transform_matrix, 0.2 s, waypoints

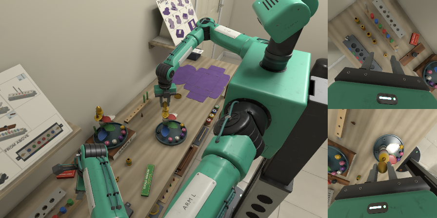R 491 -73 231, 0 1 -100, -76 -65 0, 27. L 514 515 255, 33 28 -90, 65 -76 1, 51. Base. Camera 72 670 975, 37 -64 -67, -87 -49 0
right matrix: 0.645 -0.764 -0.001 0.491 -0.764 -0.645 0.008 -0.073 -0.007 -0.004 -1.000 0.231; gripper: 0.027
left matrix: 0.684 0.652 0.327 0.514 0.591 -0.758 0.275 0.515 0.428 0.005 -0.904 0.255; gripper: 0.051
base: 0.000 0.000 0.000

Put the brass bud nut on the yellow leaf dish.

right matrix: 0.654 -0.757 -0.002 0.484 -0.757 -0.654 0.007 -0.074 -0.007 -0.003 -1.000 0.232; gripper: 0.021
left matrix: 0.684 0.652 0.328 0.514 0.591 -0.758 0.275 0.515 0.428 0.005 -0.904 0.254
